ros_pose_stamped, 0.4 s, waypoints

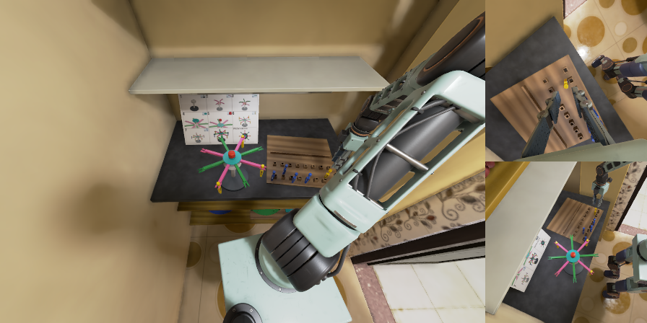R 338 -395 158, 0 1 -100, -85 53 1, 30. Camera -8 118 753, 59 -13 -80, -22 -98 0
pose: {position: {x: 0.3385, y: -0.3949, z: 0.1580}, orientation: {x: -0.486, y: 0.874, z: 0.005, w: 0.001}}
gripper: {position: 0.0297}

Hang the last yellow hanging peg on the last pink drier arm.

pose: {position: {x: 0.3365, y: -0.3965, z: 0.1059}, orientation: {x: -0.473, y: 0.881, z: 0.000, w: 0.001}}
